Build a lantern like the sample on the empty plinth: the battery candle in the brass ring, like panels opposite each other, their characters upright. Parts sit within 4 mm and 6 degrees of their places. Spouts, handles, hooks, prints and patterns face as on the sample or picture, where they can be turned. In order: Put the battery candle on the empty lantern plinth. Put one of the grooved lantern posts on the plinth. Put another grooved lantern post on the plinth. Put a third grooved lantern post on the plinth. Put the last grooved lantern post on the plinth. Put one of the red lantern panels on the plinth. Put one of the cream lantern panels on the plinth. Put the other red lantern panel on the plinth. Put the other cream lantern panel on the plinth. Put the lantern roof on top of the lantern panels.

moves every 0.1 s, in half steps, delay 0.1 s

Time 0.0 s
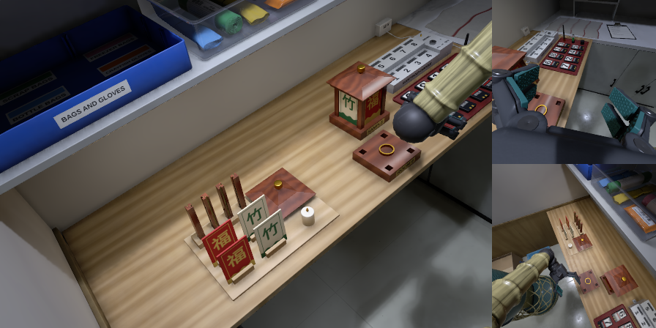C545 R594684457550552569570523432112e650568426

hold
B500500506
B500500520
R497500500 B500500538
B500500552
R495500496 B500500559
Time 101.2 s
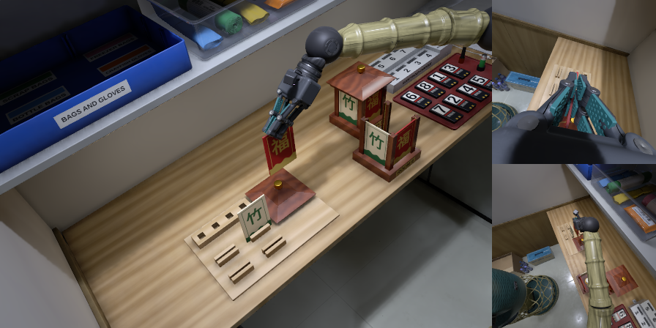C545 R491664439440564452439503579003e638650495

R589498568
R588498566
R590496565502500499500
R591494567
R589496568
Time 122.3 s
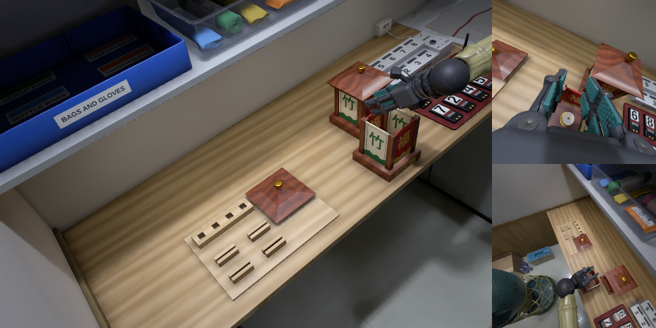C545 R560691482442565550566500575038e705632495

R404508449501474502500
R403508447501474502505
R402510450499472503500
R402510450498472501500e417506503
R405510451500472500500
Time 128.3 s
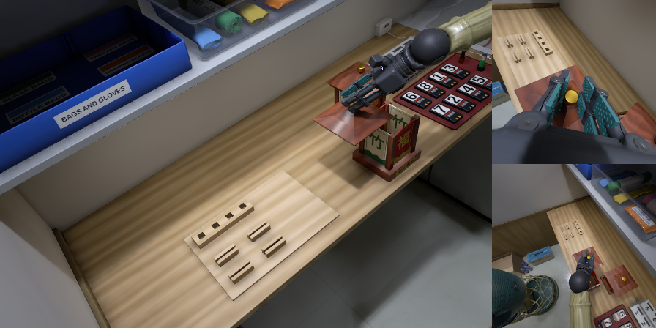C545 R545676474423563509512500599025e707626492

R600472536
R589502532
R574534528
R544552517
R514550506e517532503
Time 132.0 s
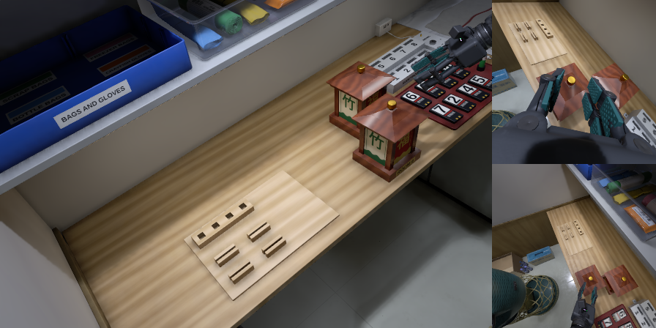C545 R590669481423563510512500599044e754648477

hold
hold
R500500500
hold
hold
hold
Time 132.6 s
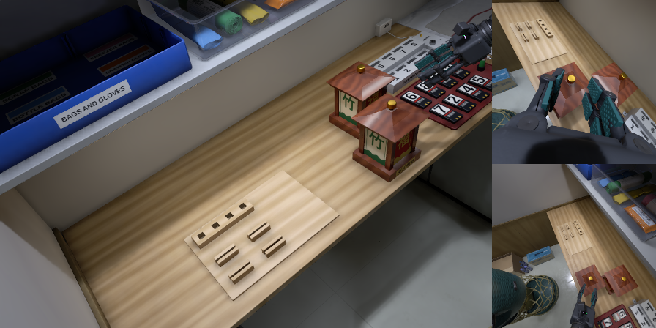C545 R592667481423564510512500599044e756649476

hold
hold
hold
hold
hold
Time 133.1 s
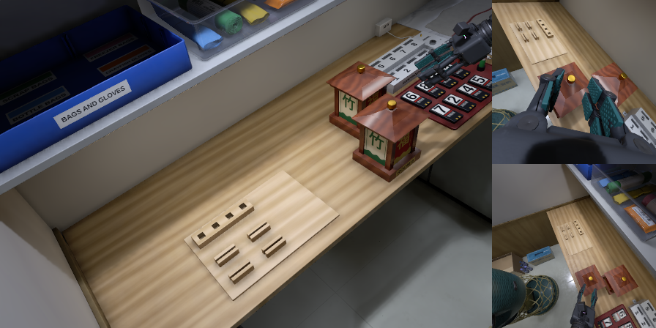C545 R592667481423564510512500599044e756649476

hold
hold
hold
hold
hold
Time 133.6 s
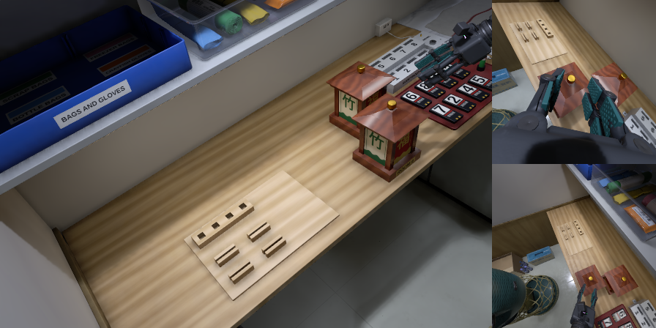C545 R592667481423564510512500599044e756649476

done
